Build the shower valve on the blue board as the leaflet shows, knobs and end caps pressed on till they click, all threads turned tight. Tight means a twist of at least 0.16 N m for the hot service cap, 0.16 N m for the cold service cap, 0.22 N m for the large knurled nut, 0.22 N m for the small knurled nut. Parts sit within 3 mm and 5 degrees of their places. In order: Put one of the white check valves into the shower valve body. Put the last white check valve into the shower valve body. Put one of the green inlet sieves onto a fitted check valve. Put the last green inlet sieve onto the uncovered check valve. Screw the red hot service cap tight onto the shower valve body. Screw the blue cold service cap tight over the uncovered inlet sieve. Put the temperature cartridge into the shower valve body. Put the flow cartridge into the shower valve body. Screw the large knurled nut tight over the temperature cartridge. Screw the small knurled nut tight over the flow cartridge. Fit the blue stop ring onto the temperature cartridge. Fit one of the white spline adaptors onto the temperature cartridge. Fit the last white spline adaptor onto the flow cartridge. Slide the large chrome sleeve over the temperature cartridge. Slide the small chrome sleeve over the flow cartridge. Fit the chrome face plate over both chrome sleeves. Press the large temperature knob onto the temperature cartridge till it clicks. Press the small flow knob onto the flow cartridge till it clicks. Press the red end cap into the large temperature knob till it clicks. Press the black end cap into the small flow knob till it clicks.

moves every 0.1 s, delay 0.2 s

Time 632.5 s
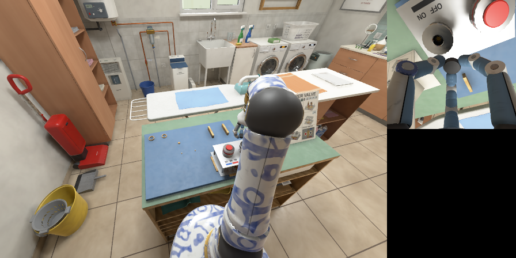C543 R561630376499600500424499565024t500480646i518510646m483509646e536542303

hold
hold
hold
R500508496
R499515492
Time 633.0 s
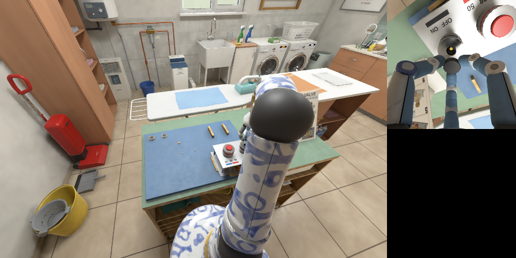C543 R565629371499600500429500570024t500480646i518510646m483509646e536540300

R499512494
R500505498
R500502500
hold
hold
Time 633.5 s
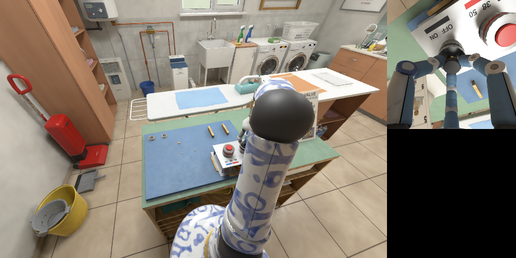C543 R564634369499600499428500570024t500480646i518510646m483509646e536540299

hold
R500501500
R500503500
R500504500
R500503500t500504498i496497498m504497498
R500502500t500501499i499499499m501499499
